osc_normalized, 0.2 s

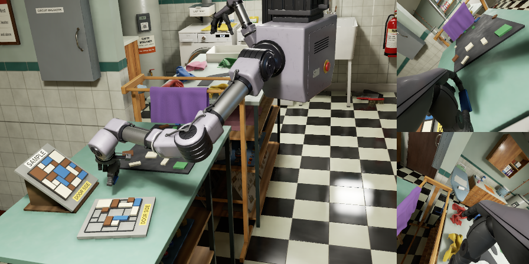R 611 -426 402, 0 0 -100, 100 0 0, 96, tips 15 -12 123, 26 105 124, 5 106 125, -16 106 122, -40 102 103. L 458 533 50, 12 8 -99, -63 78 -1, 25, tips 15 -19 108, 23 -75 109, 5 -44 63, -12 -43 55, -28 -40 52. Base. Camera -634 1381 783, 58 -72 -39, -80 -60 -7

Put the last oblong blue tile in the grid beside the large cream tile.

[0.000, 0.000, 0.000, 0.000, 0.000, 0.000, -1.00, 0.000, 0.000, 0.000, 0.000, 0.000, 0.000, 0.000, 0.000, 0.000, 0.000, 0.000, 0.000, 0.000, 0.000, 0.000, -0.129, 0.256, -0.002, 0.013, -0.013, 0.038, 0.79, 0.000, 0.000, 0.000, 0.000, 0.000, 0.000, 0.000, 0.000, 0.000, 0.000, 0.000, 0.000, 0.000, 0.000, 0.000, 0.000, 0.000, 0.000]
